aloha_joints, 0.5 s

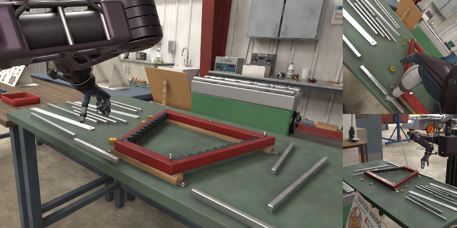R joints 103 3 -106 117 56 -70 95, 387 148 113, 0 0 -100, 86 51 0, 81, tips 13 -11 103, 20 89 104, 5 89 105, -8 33 55, -18 32 50. Torso joints 652. Base. Camera 179 -569 335, 55 79 -27, 83 -55 7
[1.797, 0.050, -1.848, 2.049, 0.969, -1.217, 1.662, 1.00, 0.013, -0.011, 0.103, 0.020, 0.089, 0.104, 0.005, 0.089, 0.105, -0.008, 0.033, 0.055, -0.018, 0.032, 0.050, 0.652, 0.000, 0.000, 0.000]

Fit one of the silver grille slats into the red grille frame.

[1.799, 0.053, -1.847, 2.057, 0.967, -1.219, 1.666, 1.00, 0.013, -0.011, 0.103, 0.021, 0.090, 0.104, 0.005, 0.089, 0.105, -0.009, 0.033, 0.054, -0.018, 0.033, 0.049, 0.652, 0.021, 0.141, 0.289]
